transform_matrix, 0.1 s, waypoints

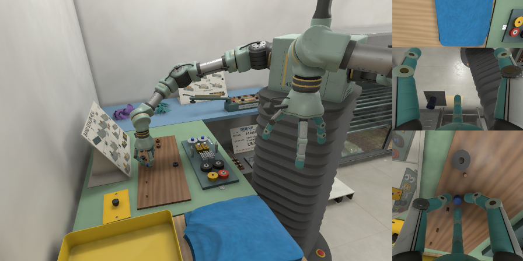R 491 -529 34, 0 0 -100, -77 64 0, 30, tips 0 -22 147, 20 12 147, -20 12 147. L 436 122 360, 0 0 -100, 0 -100 0, 142, tips 0 82 147, 71 -41 147, -71 -41 147. Base. Camera 971 299 674, -63 -63 -46, -69 72 -4
right matrix: -0.641 -0.767 -0.003 0.491 -0.767 0.641 0.003 -0.529 0.000 0.004 -1.000 0.034; gripper: 0.030; thumb: 0.000 -0.022 0.147; index: 0.020 0.012 0.147; middle: -0.020 0.012 0.147
left matrix: 1.000 0.001 -0.002 0.436 0.001 -1.000 0.002 0.122 -0.002 -0.002 -1.000 0.360; gripper: 0.142; thumb: 0.000 0.082 0.147; index: 0.071 -0.041 0.147; middle: -0.071 -0.041 0.147
base: 0.000 0.000 0.000

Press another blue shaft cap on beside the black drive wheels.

right matrix: -0.653 -0.757 0.001 0.491 -0.757 0.653 0.005 -0.530 -0.005 0.002 -1.000 0.026; gripper: 0.022; thumb: 0.000 -0.017 0.147; index: 0.016 0.009 0.147; middle: -0.016 0.010 0.147
left matrix: 1.000 0.001 -0.001 0.436 0.001 -1.000 0.001 0.122 -0.001 -0.001 -1.000 0.360
base: 0.000 0.000 0.001
